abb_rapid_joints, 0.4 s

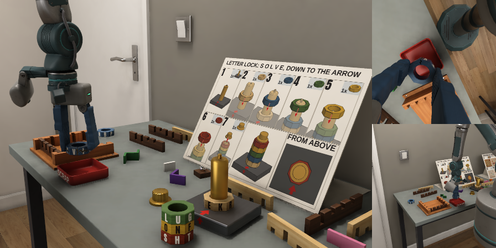R joints -41 36 136 0 9 -31, 307 239 74, 0 0 -100, -95 32 0, 53. Torso joints 255. Base. Camera 421 -677 340, 18 95 -24, 98 -19 0
MoveAbsJ [-40.8,35.7,135.6,0.1,8.8,-30.9], vmax, fine, tool0;
g_MoveTo 53.0;
Set_torso [255.0];
Set_base [0.0,0.0,0.0];

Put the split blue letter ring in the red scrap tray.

MoveAbsJ [-40.0,38.9,135.9,0.3,5.4,-31.4], vmax, fine, tool0;
g_MoveTo 44.1;
Set_base [0.1,0.2,0.0];
